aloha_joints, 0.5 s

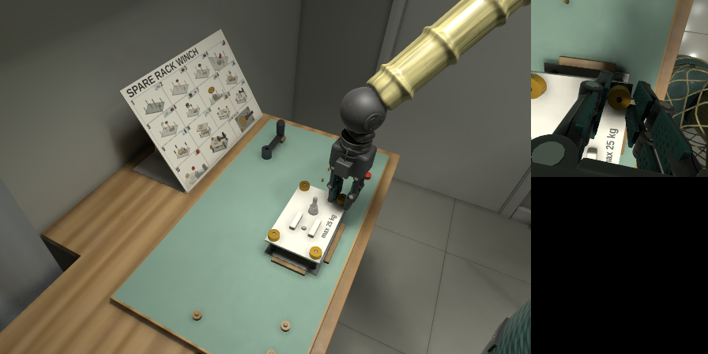R joints 146 26 33 127 -54 -49 144, 570 -120 92, -1 0 -100, -99 -12 1, 28. Torso joints 521. Camera 309 439 701, 49 -54 -69, -73 -69 2
[2.544, 0.455, 0.580, 2.208, -0.949, -0.856, 2.510, 0.25, 0.521]

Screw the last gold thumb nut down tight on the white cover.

[2.502, 0.508, 0.638, 2.207, -1.011, -0.914, 2.233, 0.27, 0.521]
